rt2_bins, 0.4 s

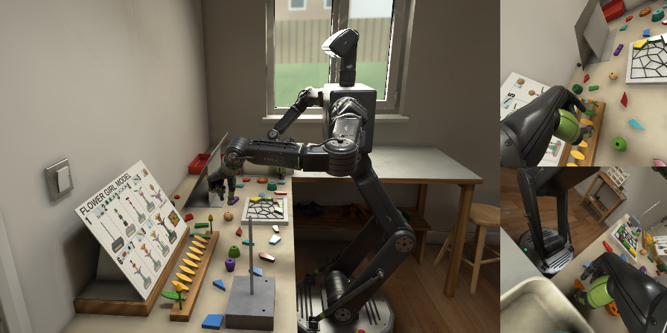R 285 -338 792, -1 0 -100, -30 95 0, 12, tips 15 28 125, 15 66 125, 6 43 74, -10 40 66, -21 39 59. L 459 383 961, 0 1 -100, -68 73 0, 17, tips 15 -24 124, 15 -70 125, 7 -44 74, -9 -40 66, -21 -39 59. Base. Camera 249 1473 1438, 11 -94 -31, -99 -11 -2

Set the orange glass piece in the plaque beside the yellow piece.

0 128 128 123 128 128 128 229 128 130 128 127 127 128 128 128 128 128 128 128 128 128 128 128 128 128 128 128 128 209 128 128 128 128 128 128 128 128 128 128 128 128 128 128 128 128 128 128
